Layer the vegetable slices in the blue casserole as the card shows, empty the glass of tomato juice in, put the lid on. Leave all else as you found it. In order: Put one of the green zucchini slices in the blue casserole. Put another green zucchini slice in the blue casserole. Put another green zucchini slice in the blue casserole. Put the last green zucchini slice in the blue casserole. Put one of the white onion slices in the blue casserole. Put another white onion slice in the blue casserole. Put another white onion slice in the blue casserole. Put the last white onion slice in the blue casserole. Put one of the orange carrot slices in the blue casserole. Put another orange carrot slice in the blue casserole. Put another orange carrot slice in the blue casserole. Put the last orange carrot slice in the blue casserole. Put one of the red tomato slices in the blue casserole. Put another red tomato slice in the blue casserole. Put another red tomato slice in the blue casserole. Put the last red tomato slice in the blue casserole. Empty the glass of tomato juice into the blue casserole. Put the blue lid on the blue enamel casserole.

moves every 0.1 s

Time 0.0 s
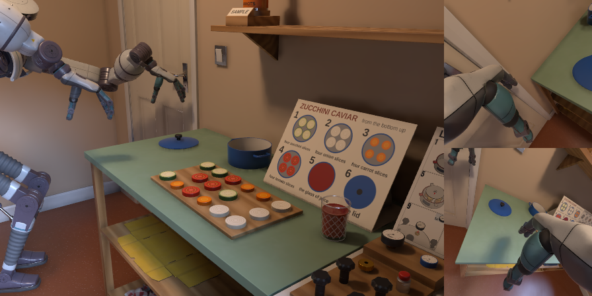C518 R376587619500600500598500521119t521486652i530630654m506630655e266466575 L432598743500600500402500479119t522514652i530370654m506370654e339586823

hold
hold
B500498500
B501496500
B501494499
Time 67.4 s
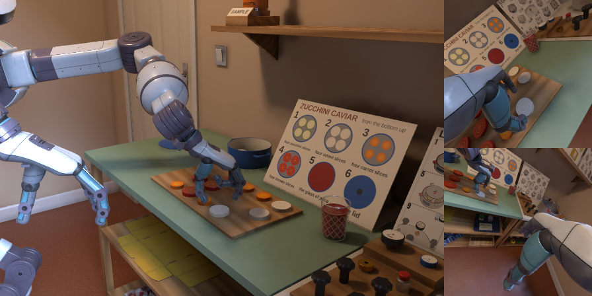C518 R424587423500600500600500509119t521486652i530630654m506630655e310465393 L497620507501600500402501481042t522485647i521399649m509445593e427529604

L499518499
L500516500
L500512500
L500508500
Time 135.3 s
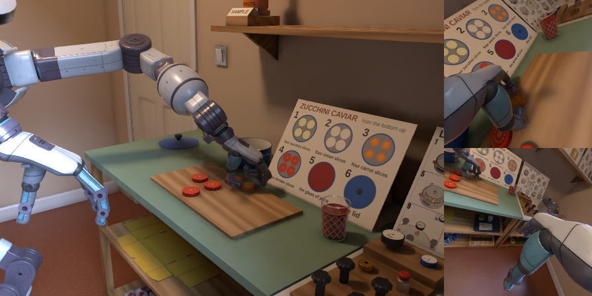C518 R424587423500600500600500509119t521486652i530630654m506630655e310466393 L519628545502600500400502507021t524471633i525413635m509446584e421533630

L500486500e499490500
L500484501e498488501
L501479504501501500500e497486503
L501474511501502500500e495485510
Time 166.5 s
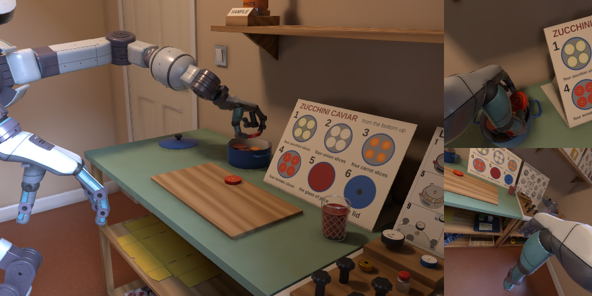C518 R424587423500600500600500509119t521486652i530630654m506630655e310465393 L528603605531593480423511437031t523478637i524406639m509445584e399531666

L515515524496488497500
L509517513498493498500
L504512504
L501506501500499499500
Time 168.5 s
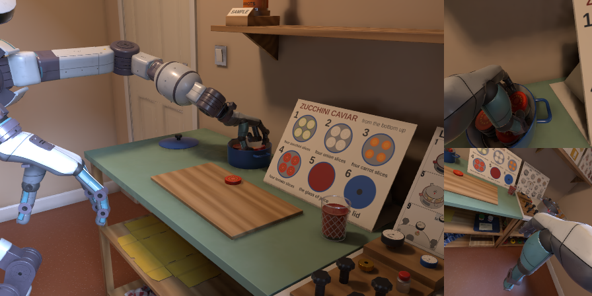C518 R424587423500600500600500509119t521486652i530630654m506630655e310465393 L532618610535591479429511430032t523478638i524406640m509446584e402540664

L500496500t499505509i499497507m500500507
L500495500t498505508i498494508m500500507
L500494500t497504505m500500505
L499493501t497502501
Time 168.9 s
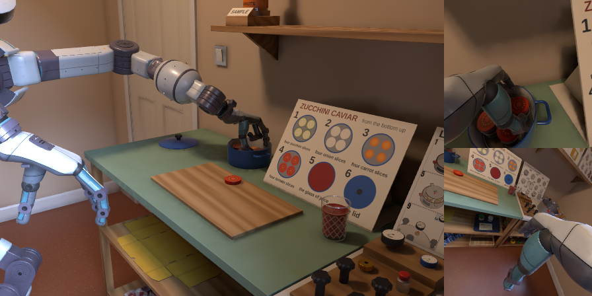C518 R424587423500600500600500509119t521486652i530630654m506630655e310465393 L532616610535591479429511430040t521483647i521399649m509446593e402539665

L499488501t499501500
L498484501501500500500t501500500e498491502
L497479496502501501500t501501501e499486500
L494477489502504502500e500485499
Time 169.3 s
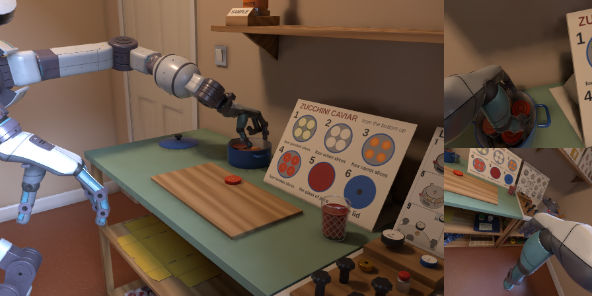C518 R424587423500600500600500509119t521486652i530630654m506630655e310466393 L532610610535592480429512431041t521483648i521399649m509446593e401536666

L490479475504509505500t501501500e502482495
L484484463507512507500e505481491
L481490454508514507500e508483487
L479497452508514508500e510486484
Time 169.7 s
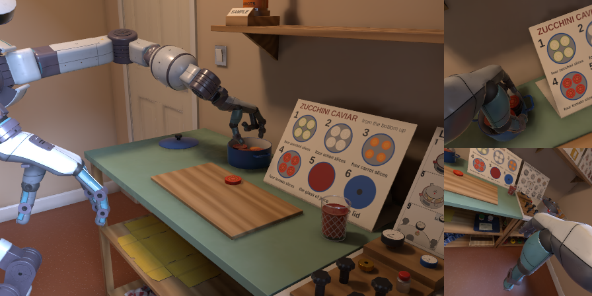C518 R424587422500600500600500509119t521486652i530630654m506630655e310465393 L524603593523596485417511446041t522484648i521399649m509446593e402529662

L479499451508515508500e512487481
L479501452508515508500e512487480
L479505453508514508500e513492479
L480509454507514508500e514494477
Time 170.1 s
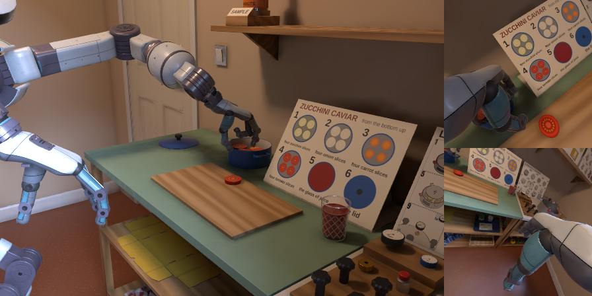C518 R424587423500600500600500509119t521486652i530630654m506630655e310465393 L514604573510599493406507466041t522484648i521399649m509446593e408524654

L483521459507514508500e515499476
L487528468506512506500e514504478
L491529480504507504500
L496524492502503502500
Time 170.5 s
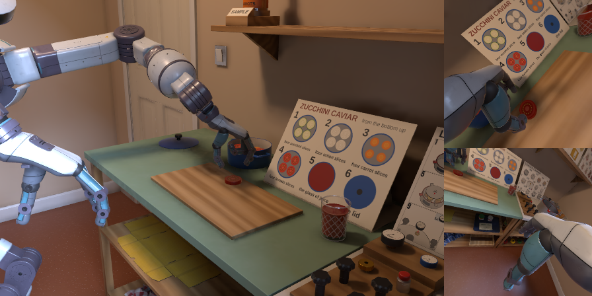C518 R425587422500600500600500509119t521486652i530630654m506630655e310465393 L509615562502600501402502480041t522484648i521399649m509446593e413525645

L499513498500501501500
L499506500
L500501500
hold
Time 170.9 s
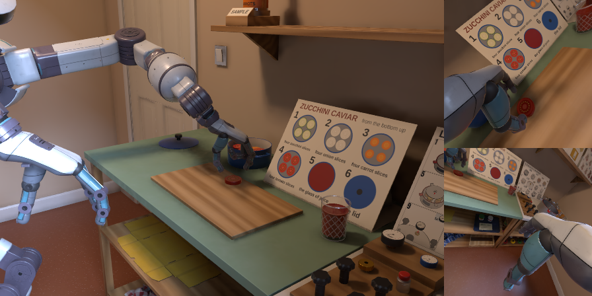C518 R424587423500600500600500509119t521486652i530630654m506630655e310465393 L508618562501600500402501480041t522484648i521399649m509446593e414527644

hold
hold
L500508499
L500515498500501500500
L500519498
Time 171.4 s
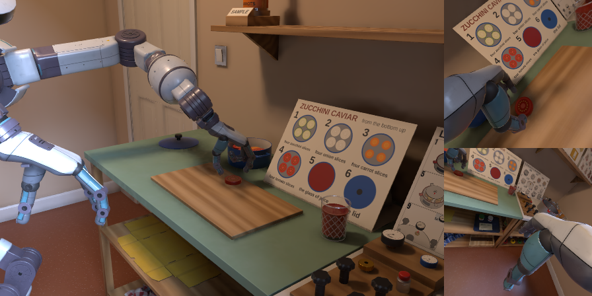C518 R424587423500600500600500509119t521486652i530630654m506630655e310465393 L508621561501600500402501481041t522484648i521399649m509446593e414529644

L500516499e502507498
L500512500e502503497
L500507501
L500505501
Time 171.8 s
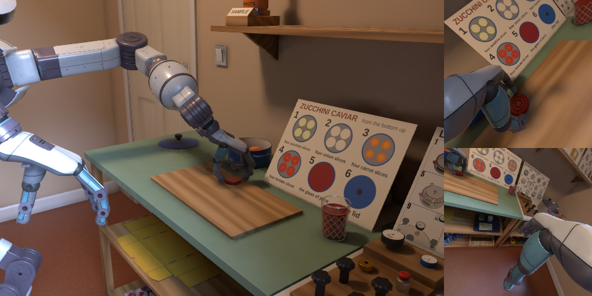C518 R424587423500600500600500509119t521486652i530630654m506630655e310465393 L508626561501600500402501481041t522484648i521399649m509446593e415532643

hold
L500503500
hold
hold
L500507501t501497494i501503494
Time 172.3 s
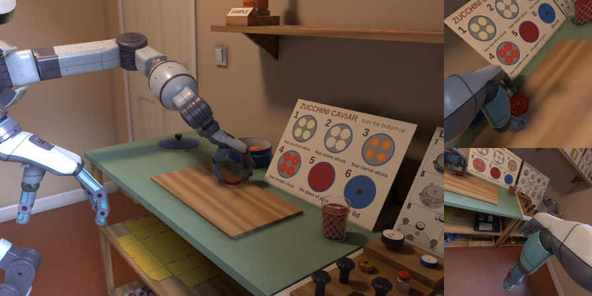C518 R424587423500600500600500509119t521486652i530630654m506630655e310465393 L508627561501600500402501481041t522484647i521399649m509446593e415532643

L499510500500500499500t502495492i502505492
L500510501i501504494
Lt500497500i500503500m500500499
Lt501494499i501506499m500500496
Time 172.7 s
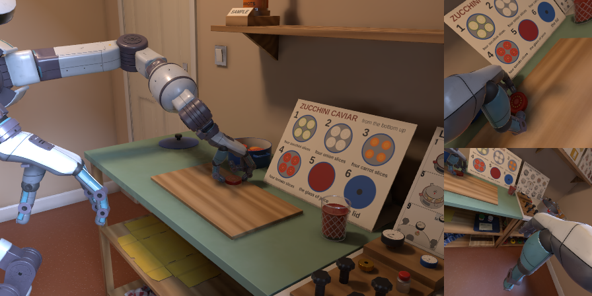C518 R424587423500600500600500509119t521486652i530630654m506630655e310465393 L508628561501600500402501481034t523479640i523405643m509446592e415533643

Lt500493499i501507498
Lt501492498i501507497m500500496
L500503500m500500496
Lt501495499i501504499m500500496
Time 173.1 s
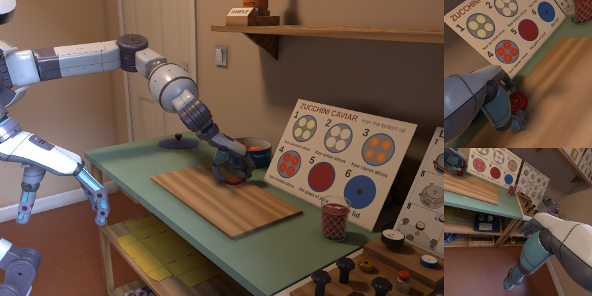C518 R424587423500600500600500509119t521486652i530630654m506630655e310465393 L508629561501600500402501481029t523476639i524408640m509446587e415533643

Lt500496499i500502499m500500496
Lt500498499i500501499m500500496
Lm500500496
hold
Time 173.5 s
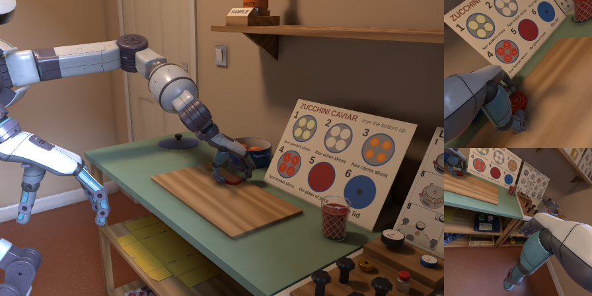C518 R424587423500600500600500509119t521486652i530630654m506630655e310465393 L508629561501600500402501481030t523477638i524407640m509446582e415534643

Li500502499m500499498
Lt500499499m500499500
L500499501i500501499
L500496501m500500502
L500491500t501498499
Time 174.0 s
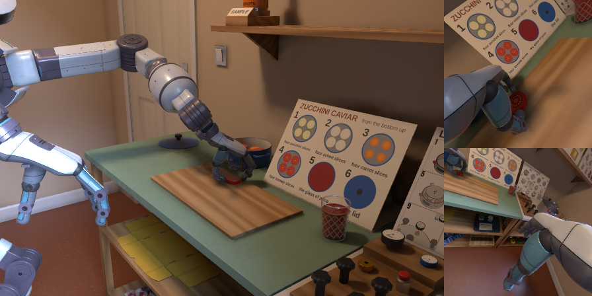C518 R424587423500600500600500509119t521486652i530630654m506630655e310465393 L508628561501600500402501481031t523477638i524406639m509445582e415533643

L500488499
L500485499m500500501
L500484500e498489501
L502479504501501499500m500500501e497485502
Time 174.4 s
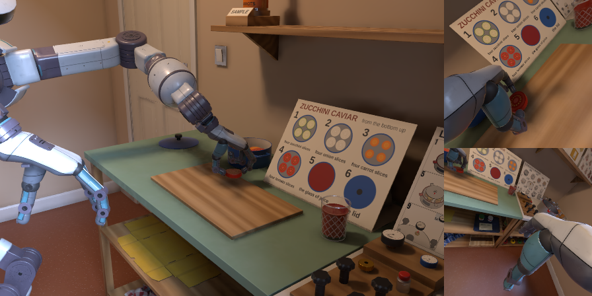C518 R424587423500600500600500509119t521486652i530630654m506630655e310465393 L508622561502600500402502481031t524477637i524406639m509445583e414530644

L504474509502504499500e493482506
L506469519505508498500
L510465529507512497500
L513468538508514497500
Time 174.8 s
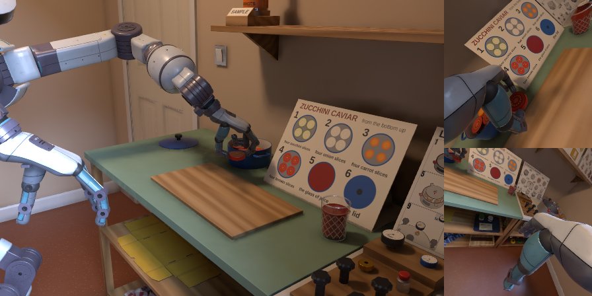C518 R424587422500600500600500509119t521486652i530630654m506630655e310465393 L512608571506600508400506495031t524477637i524406639m509445584e410523649

L515475543508515497500e481487524
L516484546508515497500e482492523
L516491548508514497500e483496522
L517496549508514496500e484500521
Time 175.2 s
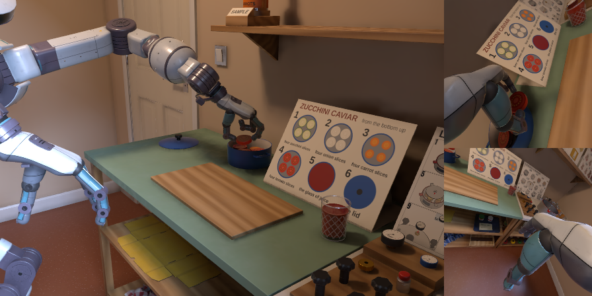C518 R424587423500600500600500509119t521486652i530630654m506630655e310465393 L519602591513597518402510518031t524477637i524406639m509445584e403519659

L517499549507514496500e484501520
L516502550507514496500e486503518
L516502550508514496500
L516505548508514497500
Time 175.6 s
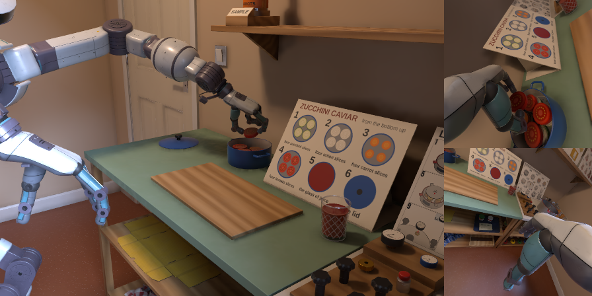C518 R424587423500600500600500509119t521486652i530630654m506630655e310465393 L527602612523594525409512539031t524477637i524406639m509445584e397520666

L515510544507513497500
L511514531505510497500e495508507
L506516518503506498500
L502511506
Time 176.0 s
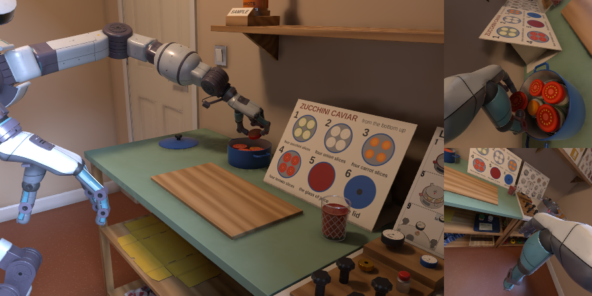C518 R424587423500600500600500509119t521486652i530630654m506630655e310465393 L531608624529592528415511551031t524477637i524406639m509445584e396524669

L500505501
hold
hold
hold
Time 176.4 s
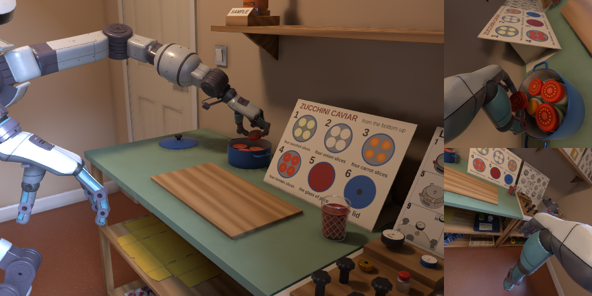C518 R424587423500600500600500509119t521486652i530630654m506630655e310465393 L531609624529591528415511551031t524477637i524406639m509445584e396525669

L500512499
L500522499
L501524501
L502517503
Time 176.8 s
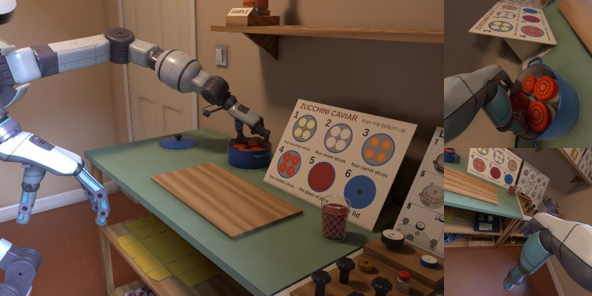C518 R424587423500600500600500509119t521486652i530630654m506630655e310465393 L531616624529592528415511551031t524477637i524406639m509445584e397529669

L501509502
hold
hold
hold
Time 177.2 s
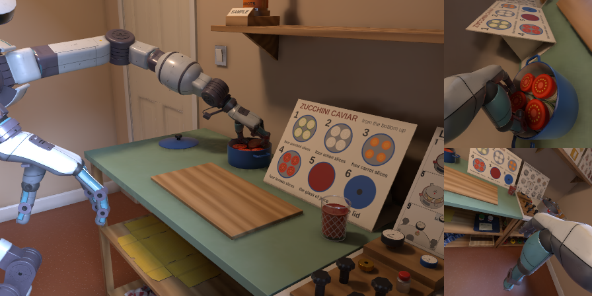C518 R424587423500600500600500509119t521486652i530630654m506630655e310465393 L531618624529591528415511551031t524477637i524406639m509445584e397530669

L500499500t500499500m500500501e500496499
L500498500t500500503i500500502m500501503
L500496500t499504508i499496507m500501506
L499496500t498506509i499497507m500500507
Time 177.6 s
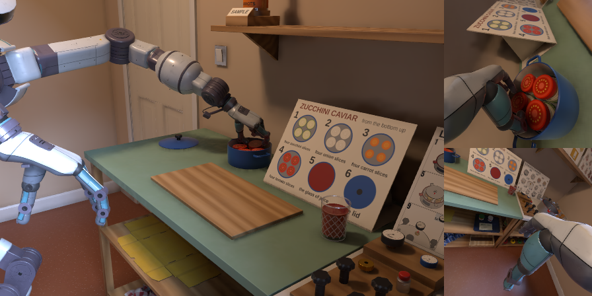C518 R424587422500600500600500509119t521486652i530630654m506630655e310465393 L531617624529591528415511551035t523480643i523403644m509446588e397529669

L500494500t497505506i498495506m500500506
L500492500
L499487499
L498483498t501500500
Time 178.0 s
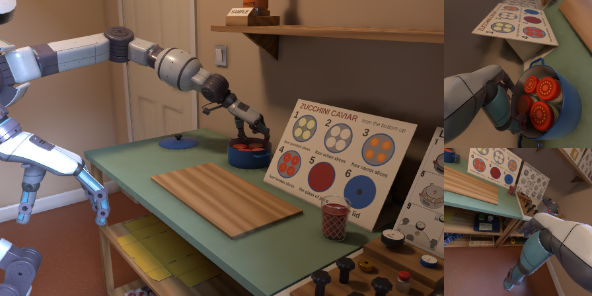C518 R425587423500600500600500509119t521486652i530630654m506630655e310465393 L531612624529591528415512551040t521483647i521399649m509446593e396527669

L498478496499500500500t501501500e497486500
L496474493498499501500
L491469484494496503500
L484469474489492505500
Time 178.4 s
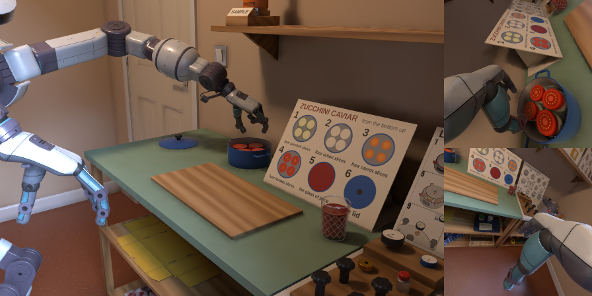C518 R424587423500600500600500509119t521486652i530630654m506630655e310465393 L528601619526594523412512547041t522484647i521399649m509446593e394522670

L479473466487491506500
L477481463486490507500e495488501
L476489460486490507500e498491499
L475494459486490507500e499494499
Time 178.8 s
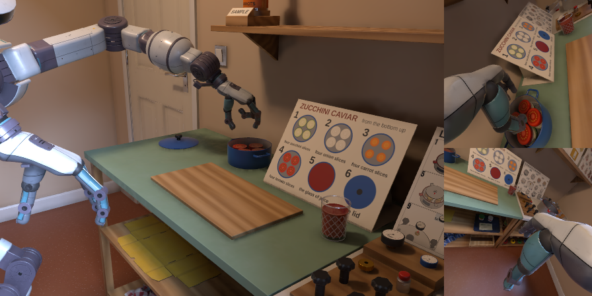C518 R424587422500600500600500509119t521486652i530630654m506630655e310465393 L517594602515599507406512531041t522484647i521399649m509446593e392517670

L474498459486490507500e500497499
L474498459486490507500e500497499
L474500459486491507500e501500499
L474499459485491506500e501503500
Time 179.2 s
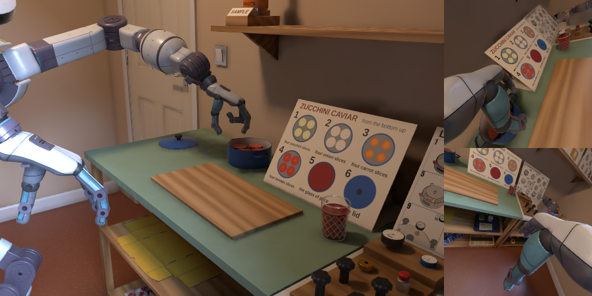C518 R424587423500600500600500509119t521486652i530630654m506630655e310465393 L506594584506599488401507515041t522484647i521399649m509446593e392516670

L474500460486490506500e501503500
L476500462487491506500e503503498
L481500469489493505500e503503498
L486501479492495504500
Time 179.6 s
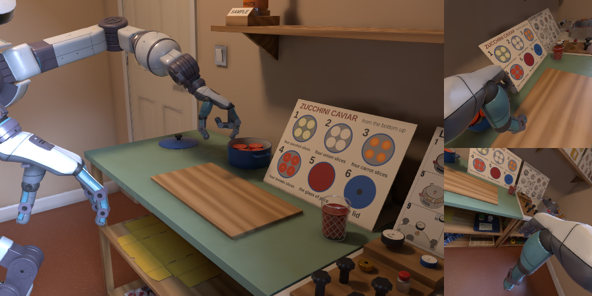C518 R424587422500600500600500509119t521486652i530630654m506630655e310465393 L496593569501596471400501501041t522484647i521399649m509446593e393517670

L493500489
hold
L500500500
hold
hold
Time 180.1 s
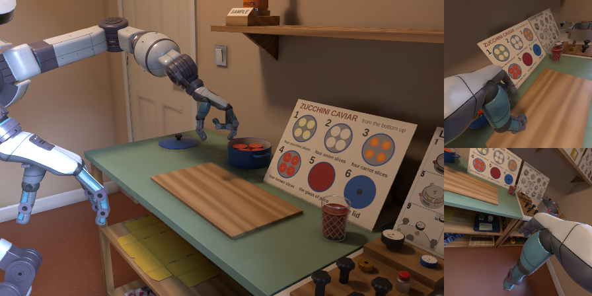C518 R424587423500600500600500509119t521486652i530630654m506630655e310465393 L495593567500595469400500500041t522484647i521399649m509446593e393518670

B501497500
B503493501
B506487501
B509481502
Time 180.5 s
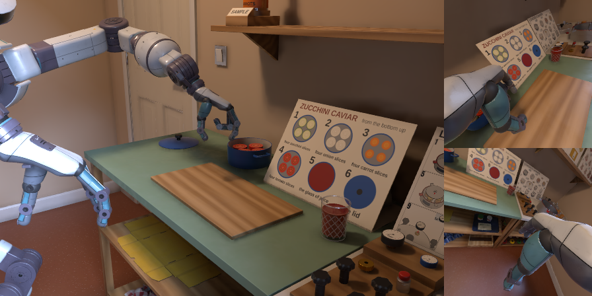C518 R426586420500600500600500509119t521486652i530630654m506630655e311465391 L496593564500595469400500500041t522484647i521399649m509446593e394518667

B511476502
B512472502
B514469502
B515466503
